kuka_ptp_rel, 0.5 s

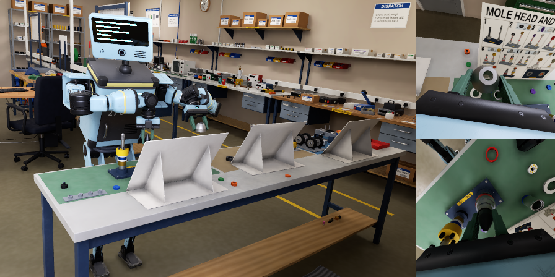R joints 112 17 -86 105 -91 93 -69, 428 -16 974, 1 0 -100, 40 92 1, 28. L joints 94 46 -58 118 -129 87 53, 571 199 1062, 67 -11 -74, -15 -99 0, 57. Torso joints 434. Base. Camera 1902 -775 1438, -77 59 -25, 59 80 9

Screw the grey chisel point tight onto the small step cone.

R: PTP_REL {A1 -0.24, A2 0.05, A3 -0.07, A4 -0.23, A5 -0.08, A6 -0.18, A7 58.54}
R: GRIP(0.0)
L: PTP_REL {A1 -0.18, A2 0.01, A3 -0.09, A4 -0.08, A5 -0.09, A6 -0.15, A7 -0.02}
L: GRIP(47.4)
SET_torso({t1 0.8})
